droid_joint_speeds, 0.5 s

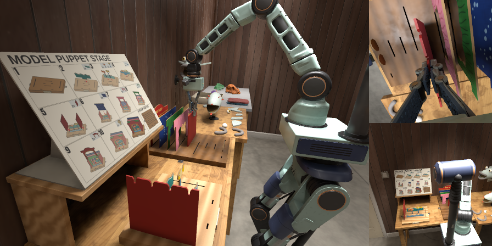R joints 17 32 5 98 -4 51 -100, 522 -118 159, -2 0 -100, 100 0 -2, 3. Torso joints 400. Base. Camera 302 857 448, 25 -91 -33, -96 -27 3

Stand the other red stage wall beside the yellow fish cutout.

[-0.07, -0.22, 0.00, -0.08, 0.03, 0.30, 0.19, 1.00, 0.000, 0.000, 0.000, 0.000]
